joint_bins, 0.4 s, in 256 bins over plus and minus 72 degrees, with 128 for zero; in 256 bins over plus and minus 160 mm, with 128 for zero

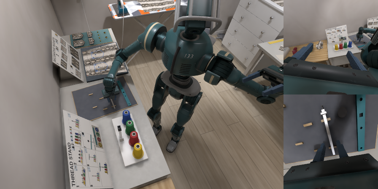R joints 14 45 -25 108 -136 102 148, 380 -317 60, -3 -8 -100, -89 46 -1, 36. L joints 138 127 -60 125 -40 94 -32, 172 386 550, 78 -54 -33, -63 -68 -38, 110. Torso joints 497. Base. Camera 830 314 1080, -48 -38 -79, -63 77 1

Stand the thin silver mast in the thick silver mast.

125 126 125 120 124 119 125 84 128 128 128 128 128 128 128 255 128 128 128 128
